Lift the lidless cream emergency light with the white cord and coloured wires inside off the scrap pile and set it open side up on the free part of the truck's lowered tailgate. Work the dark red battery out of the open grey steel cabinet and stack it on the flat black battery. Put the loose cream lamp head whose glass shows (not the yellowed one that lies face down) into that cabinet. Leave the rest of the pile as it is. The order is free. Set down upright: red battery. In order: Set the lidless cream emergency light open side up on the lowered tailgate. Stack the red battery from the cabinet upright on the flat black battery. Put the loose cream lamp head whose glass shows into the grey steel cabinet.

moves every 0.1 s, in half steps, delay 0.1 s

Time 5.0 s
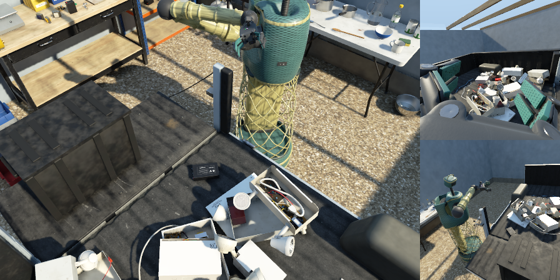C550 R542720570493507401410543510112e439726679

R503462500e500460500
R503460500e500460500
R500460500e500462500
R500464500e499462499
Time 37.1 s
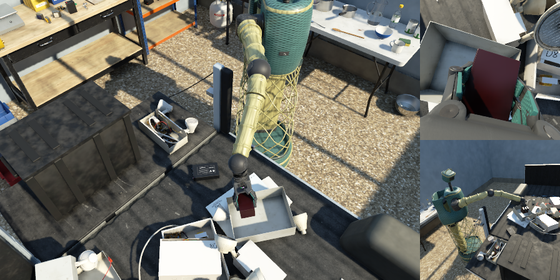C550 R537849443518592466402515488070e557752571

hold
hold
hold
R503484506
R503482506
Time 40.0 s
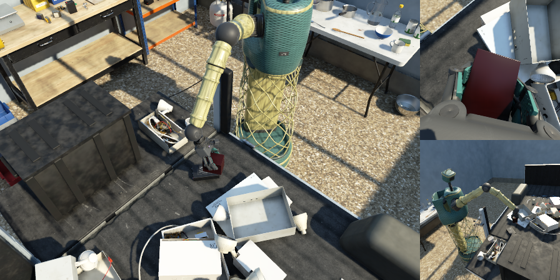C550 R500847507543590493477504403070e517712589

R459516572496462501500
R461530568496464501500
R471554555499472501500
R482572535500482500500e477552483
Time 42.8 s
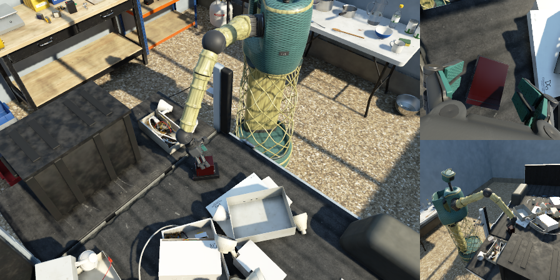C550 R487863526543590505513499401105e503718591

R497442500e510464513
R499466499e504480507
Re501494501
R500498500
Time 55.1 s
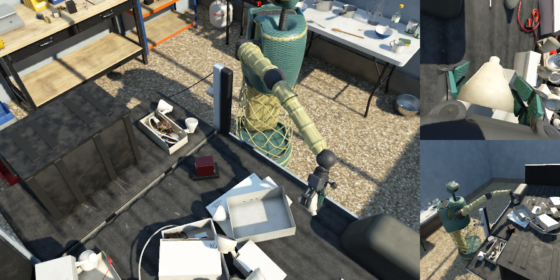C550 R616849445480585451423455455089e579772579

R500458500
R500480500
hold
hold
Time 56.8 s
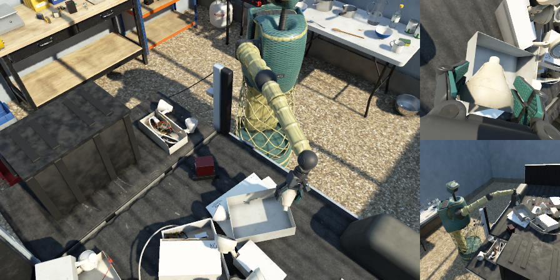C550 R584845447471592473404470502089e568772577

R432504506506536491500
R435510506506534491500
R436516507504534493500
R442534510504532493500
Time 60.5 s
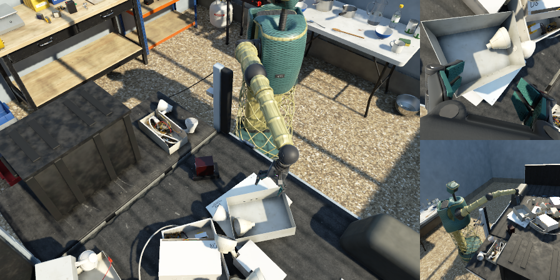C550 R565836458473596492412479543103e554764579

hold
hold
hold
hold
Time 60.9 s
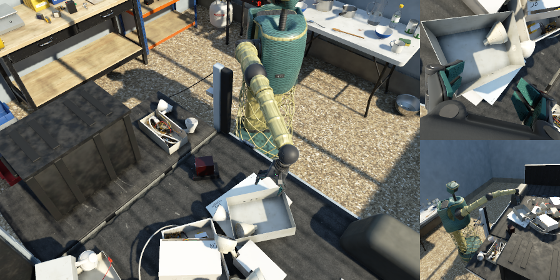C550 R564836457473596492412479543103e554765579

hold
hold
hold
hold
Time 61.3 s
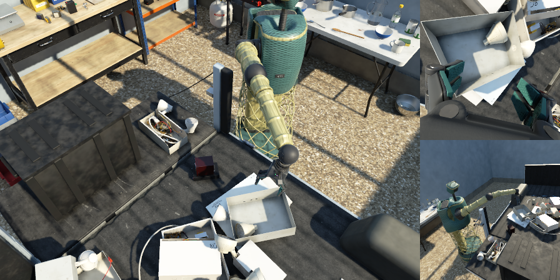C550 R564836457473596492412479543103e554765579

hold
hold
hold
hold
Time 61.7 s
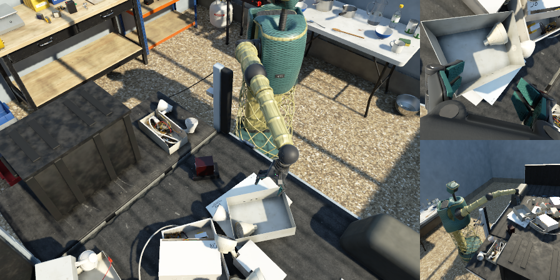C550 R564836457473596492412479543103e554765579

hold
hold
hold
hold
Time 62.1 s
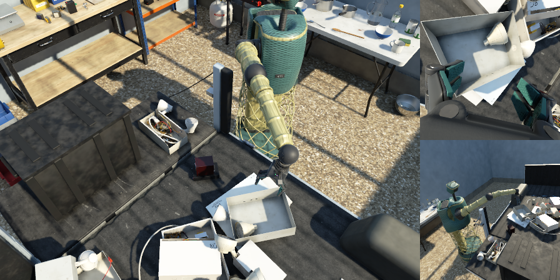C550 R564836457473596492412479543103e554765579

hold
hold
hold
hold
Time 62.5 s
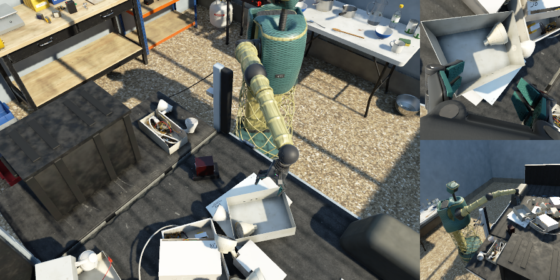C550 R564836457473596492412479543103e554765579

done
